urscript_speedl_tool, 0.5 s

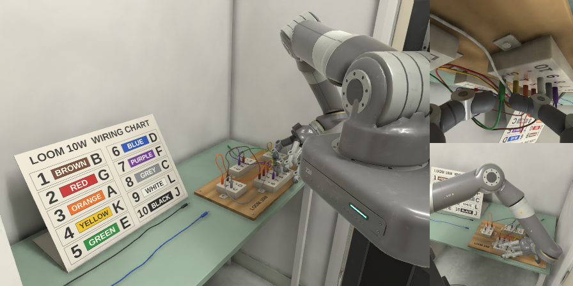R 231 495 1030, -76 64 -10, 17 4 -99, 15, tips 0 -20 158, 30 125 157, 0 19 160, -30 125 157. Base. Camera 562, 0 38 92, 100 -1 0

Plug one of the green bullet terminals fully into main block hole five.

speedl(in_tool([0.000, 0.000, 0.000, 0.00, 0.00, 0.00]), a=5)
rq_move(247)
set_thumb([0.000, 0.011, -0.001])
set_index([0.000, 0.000, 0.000])
set_middle([0.000, -0.019, -0.002])
set_ring([0.000, 0.000, 0.000])
set_base([0.000, 0.000, 0.000])
